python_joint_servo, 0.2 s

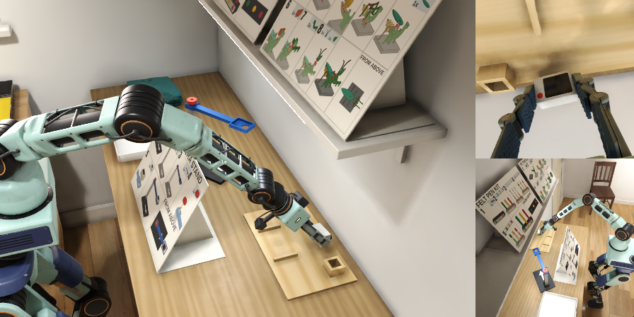R joints 32 64 22 79 -6 4 -30, 755 -176 826, 62 3 -78, -12 99 -5, 55. Torso joints 375. Base. Camera 225 -1049 1788, 27 77 -58, 95 -32 0
arm.servo_j([0.561, 1.109, 0.377, 1.385, -0.101, 0.074, -0.528])
arm.gripper.move(0.055)
torso.move(0.375)
base.move(0.000, 0.000, 0.000)

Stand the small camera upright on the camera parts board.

arm.servo_j([0.526, 1.080, 0.344, 1.300, -0.180, 0.246, -0.611])
arm.gripper.move(0.046)
